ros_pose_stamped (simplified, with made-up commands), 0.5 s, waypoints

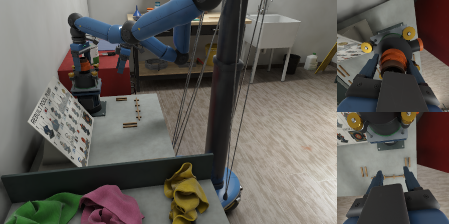R 414 -182 232, 32 3 -95, 10 -99 0, 58. L 598 -165 264, 1 0 -100, -47 -88 0, 77. Base. Camera 365 1144 724, -14 -85 -50, -99 16 1
right_pose: {position: {x: 0.4143, y: -0.1825, z: 0.2324}, orientation: {x: -0.986, y: -0.052, z: -0.161, w: 0.006}}
right_gripper: {position: 0.0584}
left_pose: {position: {x: 0.5980, y: -0.1648, z: 0.2638}, orientation: {x: -0.970, y: 0.242, z: -0.003, w: 0.001}}
left_gripper: {position: 0.0772}
base: {forward: 0.0000, left: 0.0000, turn_left: 0.000}

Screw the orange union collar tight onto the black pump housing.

right_pose: {position: {x: 0.4143, y: -0.1821, z: 0.2326}, orientation: {x: -0.986, y: -0.052, z: -0.161, w: 0.006}}
left_pose: {position: {x: 0.5977, y: -0.1650, z: 0.2629}, orientation: {x: -0.942, y: -0.336, z: -0.004, w: 0.002}}
base: {forward: 0.0000, left: 0.0001, turn_left: 0.001}
